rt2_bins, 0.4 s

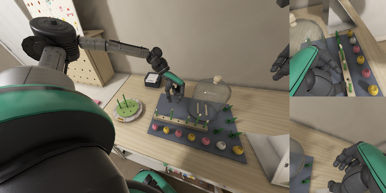R 565 -54 317, 0 0 -100, 100 0 0, 30, tips 15 24 125, 21 69 126, 4 70 125, -12 70 122, -28 72 109. L 430 187 158, -40 -23 -89, -50 87 0, 8, tips 15 -31 124, 16 -63 126, 6 -44 74, -10 -40 66, -22 -39 59. Base. Head 42 38. Camera 127 58 500, 49 53 -70, 66 -74 -10

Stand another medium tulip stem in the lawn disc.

0 128 128 128 128 128 128 175 128 128 128 128 128 128 128 128 128 128 128 128 128 128 128 123 127 118 128 128 128 235 128 128 128 128 128 128 128 128 128 128 128 128 128 128 128 128 128 128 128 128
